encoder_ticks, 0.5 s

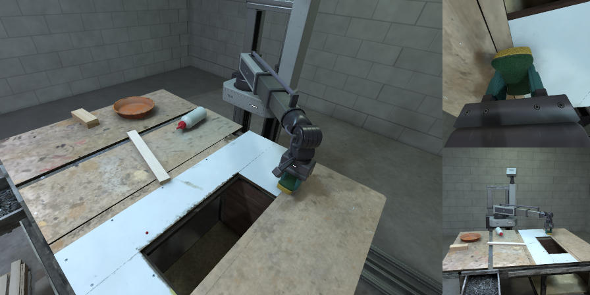R joints -50 129 129 0 -90 50, 477 499 18, 0 -1 -100, 0 -100 1, 39. Torso joints 414. Camera 1059 650 552, -62 -50 -60, -66 75 6
1484,129,129,2045,1021,2613,39,414

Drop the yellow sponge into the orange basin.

1474,135,135,2047,1023,2623,39,413
